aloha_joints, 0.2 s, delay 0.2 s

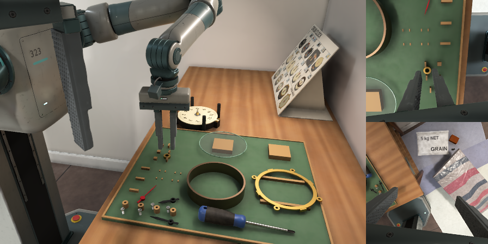R joints 151 71 -116 105 -63 116 -109, 427 -488 349, 0 0 -100, -58 -82 0, 128. L joints 103 17 -104 124 -85 74 23, 432 7 55, 0 0 -100, -99 -14 0, 23. Torso joints 619. Base. Camera 626 -665 508, -19 86 -48, 98 21 0
[1.800, 0.292, -1.816, 2.160, -1.486, 1.300, 0.397, 0.18, 2.627, 1.244, -2.027, 1.834, -1.104, 2.017, -1.906, 1.00, 0.619, 0.000, 0.000, 0.000]

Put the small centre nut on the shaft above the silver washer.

[1.762, 0.285, -1.845, 2.159, -1.539, 1.285, 0.412, 0.18, 2.627, 1.245, -2.026, 1.834, -1.104, 2.017, -1.906, 1.00, 0.619, 0.000, 0.000, 0.000]
